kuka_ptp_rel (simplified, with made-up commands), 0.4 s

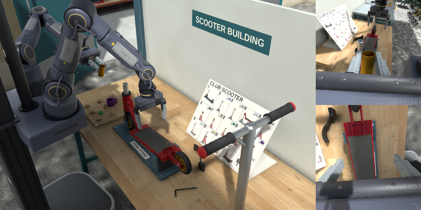R joints 38 14 -8 113 -29 38 -106, 290 -498 962, -2 -12 -99, -99 17 0, 110. L joints 37 61 65 131 -20 2 118, 330 -85 1066, 4 -95 -31, -100 -5 2, 29. Torso joints 579. Base. Camera -387 -1318 1723, 55 63 -54, 73 -68 -5

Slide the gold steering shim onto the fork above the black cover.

R: PTP_REL {A1 0.02, A2 0.04, A3 -0.03, A4 0.06, A5 -0.03, A6 -0.12, A7 0.02}
R: GRIP(110.0)
L: PTP_REL {A1 -1.87, A2 21.18, A3 3.03, A4 -6.50, A5 -6.66, A6 5.60, A7 -7.24}
L: GRIP(24.7)
